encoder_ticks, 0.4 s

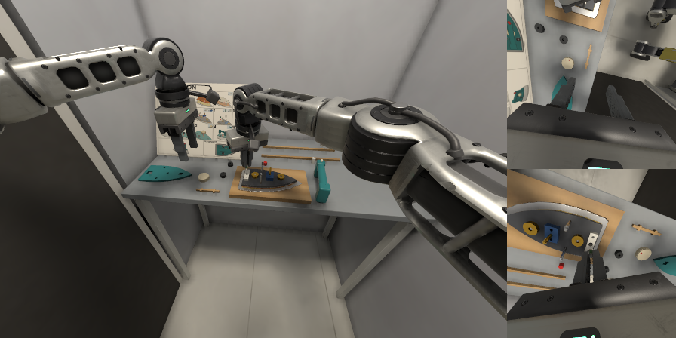R joints 95 -11 -99 37 -81 80 -161, 570 70 89, 12 7 -99, -49 87 0, 7. L joints 106 40 -95 84 102 -97 -47, 501 217 172, 0 0 -100, -100 1 0, 58. Torso joints 325. Base. Camera 126 8 411, 79 7 -61, 9 -100 0
3131,1919,919,2469,1125,2964,212,7,3252,2507,971,3001,3204,945,1518,58,325,0,0,2048

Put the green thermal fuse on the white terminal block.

3125,1917,917,2464,1123,2958,211,6,3252,2507,971,3001,3204,945,1517,58,325,0,0,2048
